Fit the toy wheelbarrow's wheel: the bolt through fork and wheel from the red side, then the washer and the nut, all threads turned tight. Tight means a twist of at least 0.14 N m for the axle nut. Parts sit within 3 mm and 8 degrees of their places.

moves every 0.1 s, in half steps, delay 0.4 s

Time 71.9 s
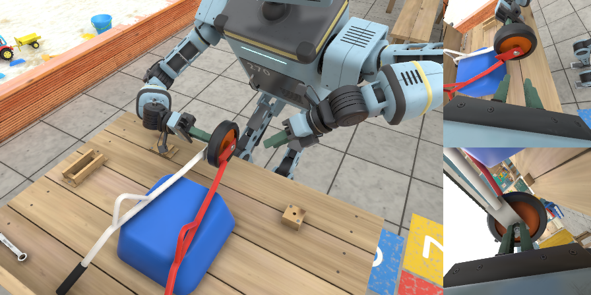C544 R496658416586501450523588541013e439671519 L531643395431571517567552553030e643584395

R500500500594500446500
R500500500595500445500
R500500500595500445500e476462499
R500500500595502445500
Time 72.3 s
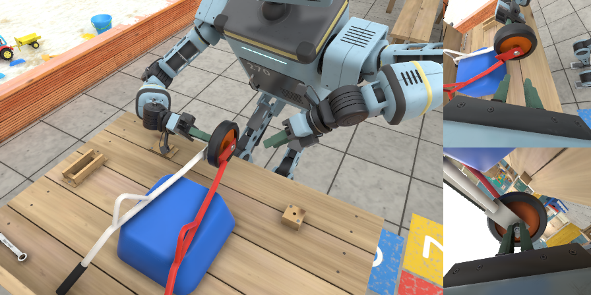C544 R496658416587501450532576557012e438670519 L531643396431571517567552553030e643584395

R499498498595502445500
R499498498595502445500
R499498498597502443500e480460494
R499500498597502443500
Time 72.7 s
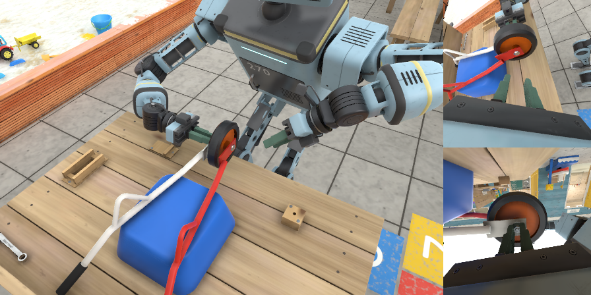C544 R496658416587501451549503587012e433662519 L531643396431571517567552553030e643583395

R499500498595502445500
R497500499597502443500
R499500498598502445500e486456493
R498500497596502446500
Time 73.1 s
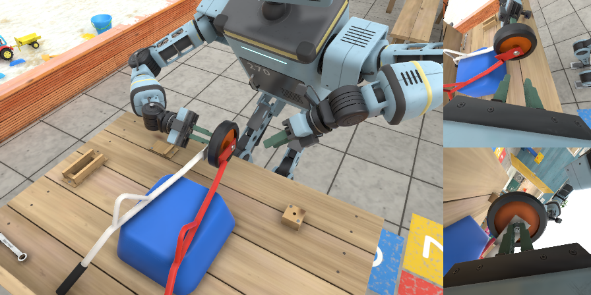C544 R496658416587500451534427560012e429654518 L532643396431571517567552553030e643584395

R498502497595502445500
R499502498597502443500 L500502500
R499502498598502445500e491454487
R499502498596502446500
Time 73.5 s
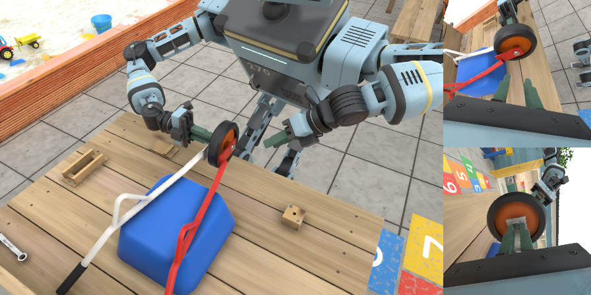C544 R496658416587500451496400493012e426646516 L531643396431571517567552553030e643583395

R499502498595502445500
R499502498597500443500
R499502498597500443500
R499502498598502445500e499456484
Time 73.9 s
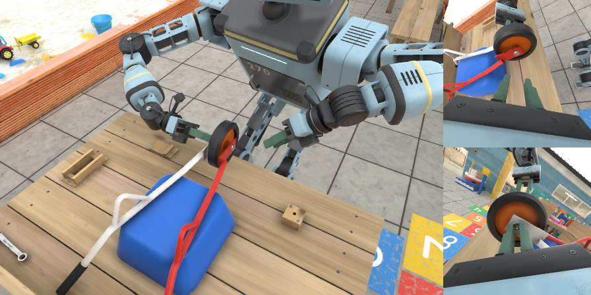C544 R496658416587500450461439431012e424638514 L532643396431571517567552553030e643583395

R500502500598502445500
R500502500595502445500
R500502500595500445500e506460480
R500502500595500445500
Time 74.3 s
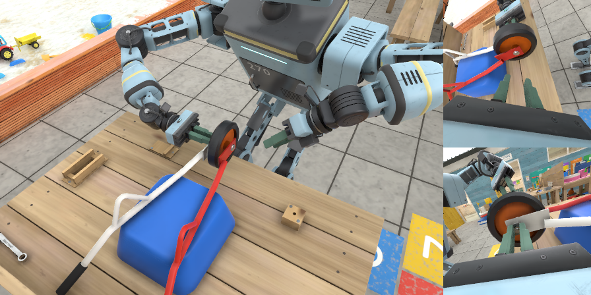C544 R496658416587500450451519415012e423630511 L532644396431571517567552553030e643583395

R500502500597500443500
R500502500597500443500e512458475
R500502500596500446500
R502500499593500448500
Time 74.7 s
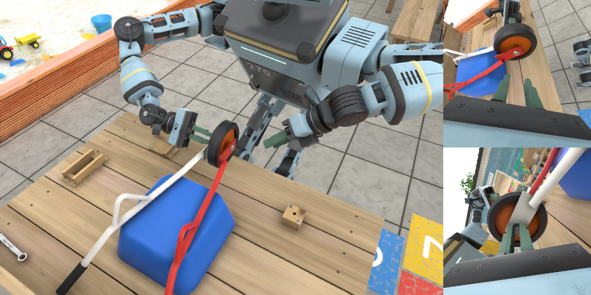C544 R496658416587500450474586455012e424621507 L532643396431571517567552553030e643584395

R500500500562502467500
R500500500
R500500500503500498500
hold
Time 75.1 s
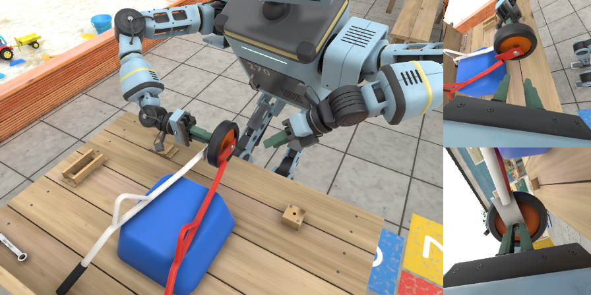C544 R496658416587500450514596525012e426612502 L532643396431571517567552553030e643583395

hold
R500500500500500500510
R500500500500500500508
hold
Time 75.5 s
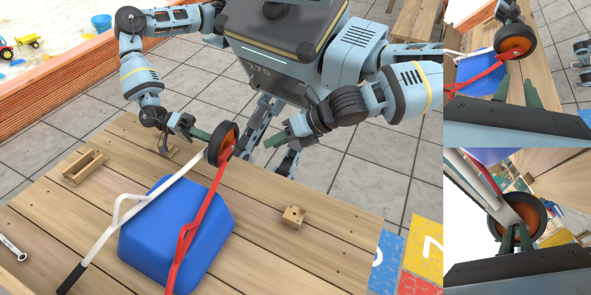C544 R496658416587500450524588542012e427610500 L531643396431571517567552553030e643583395

hold
R500500500495500503500
R502500499464500521500
R502500499426500544500
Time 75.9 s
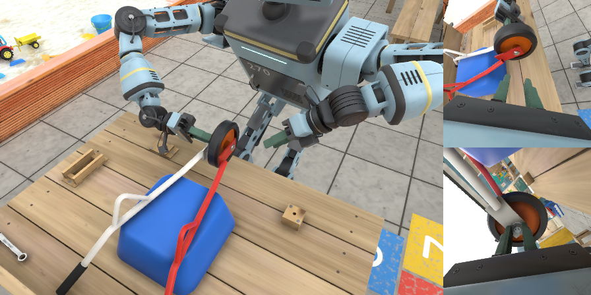C544 R496658416587500450524588542020e427610500 L531643396431571517567552553030e643583395

R500500500408500553500e489532519
R498500501403500557500
R500500500405500555500
R500500500405500555500
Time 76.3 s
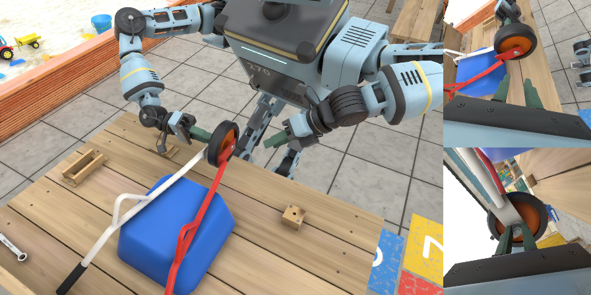C544 R496658416587500450514596525020e427611501 L532643396431571517567552553030e643583395

R500500500403500557500
R498500501403500557500e495530518
R500500500405498555500
R500500500406498557500
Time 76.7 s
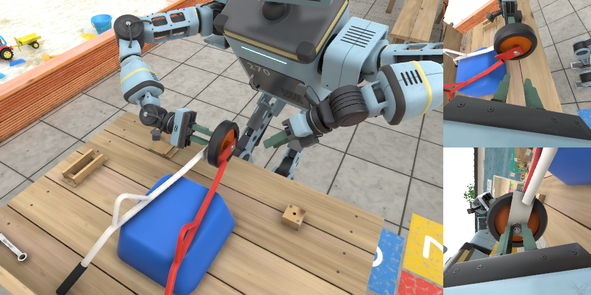C544 R496658416587500450474585455020e424619506 L532643396431571517567552553030e643583395

R500502500403500557500
R500500500403500557500
R500500500405500555500
R500500500405500555500
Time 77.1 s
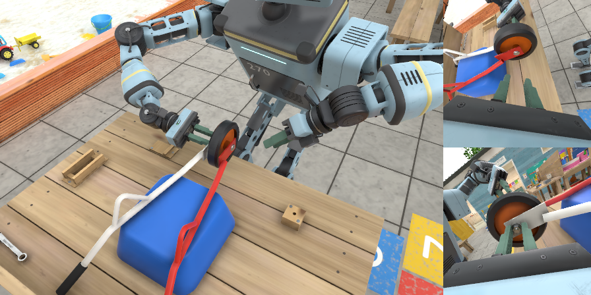C544 R496658416587500450451518415020e423626509 L532643396431571517567552554030e643584395

R500500500405500555500
R500500500403500557500e507534510
R500500500405498555500
R500500500405498555500
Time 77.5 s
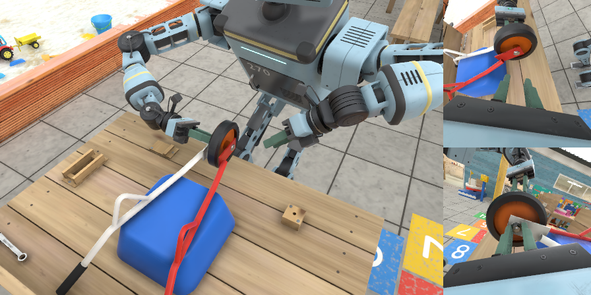C544 R496658416587501450461439431020e423635513 L531643396431571517567552553030e643584395

R500500500405500555500
R500500500405500555500
R500500500405500555500
R500500500405500555500e514534507
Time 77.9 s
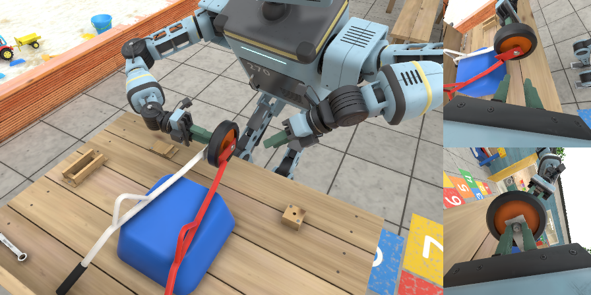C544 R496658416587501450497400493020e425643516 L532643396431571517567552553030e643584395

R501500502405498555500
R501500502403498557500
R500502500403500557500
R500500500405500555500e518534502
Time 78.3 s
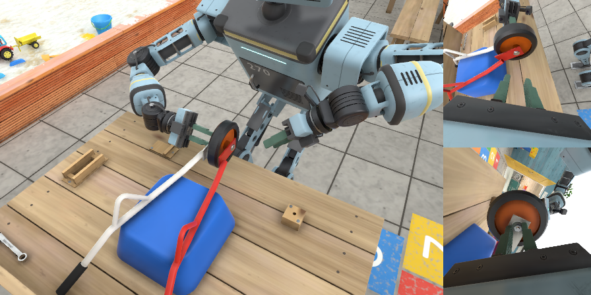C544 R496658416586501450535428559020e428653518 L531643396431571517567552554030e643584395

R500500500405500555500
R502500499405498555500
R502500499403498557500
R500500500408500553500e522526500
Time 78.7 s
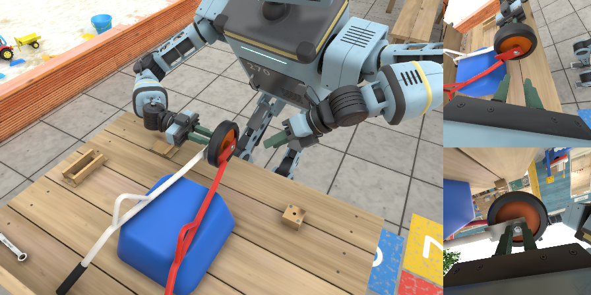C544 R496658416586501450550503586020e432661519 L531644396431571517567552553030e643584395

R500500500439500535500
hold
hold
hold
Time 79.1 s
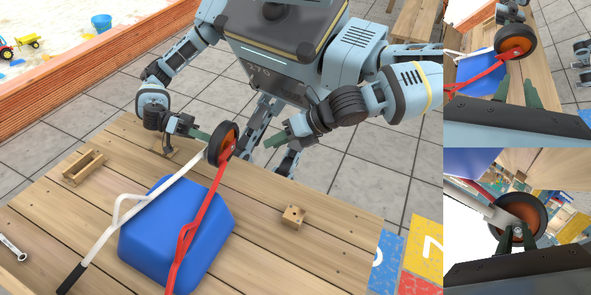C544 R496658416587500450532576556020e437669519 L531643396431571517567552554030e643584395

R500500500500500500487
hold
hold
hold
R500500500519500490500
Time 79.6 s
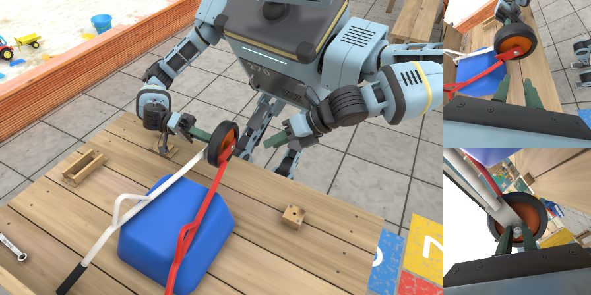C544 R496658416587500450524588542020e439670519 L531644396431571517567552553030e643584395

R500500500556500468500
R500500500584502449500
R500500500595502445500
R500498500595500445500e473462499
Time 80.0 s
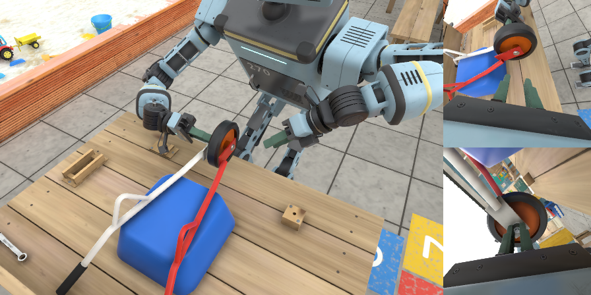C544 R496658416587500450524588542012e439670519 L531643396431571517567552553030e643584395

R499498498595500445500
R497500499597502443500
R497500499597502443500
R497500499597502443500e479460497
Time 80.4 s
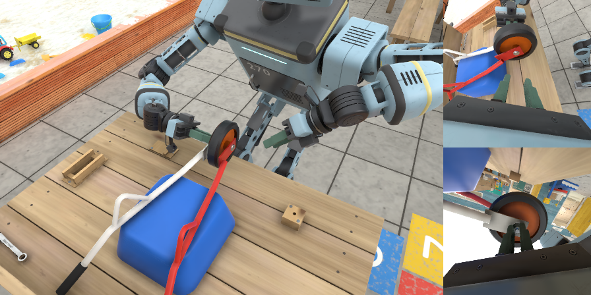C544 R496658416587500450545542578012e435666519 L531643396431571517567552553030e643584395

R499500498595502445500
R499500498595502445500
R499500498598502445500
R498500497598502445500
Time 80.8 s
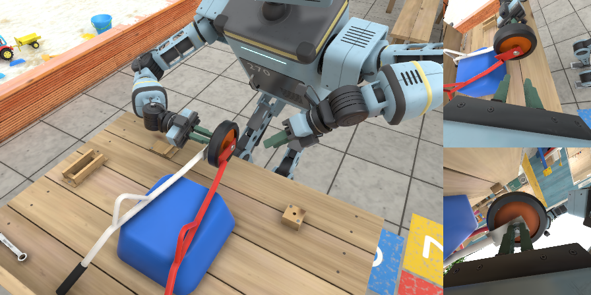C544 R496658416587500451546461580012e430658518 L532643396431571517567552553030e643584395

R498502497598502445500e487456492
R498502497595502445500
R498502497596502446500
R498502497596502446500
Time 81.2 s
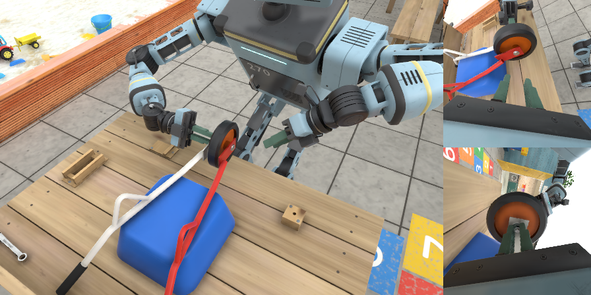C544 R497658416587500451516406529012e427650517 L531643396431571517567552553030e643584395

R498502497596502446500e491454487
R499502498598502445500
R499502498598502445500
R499504498595502445500
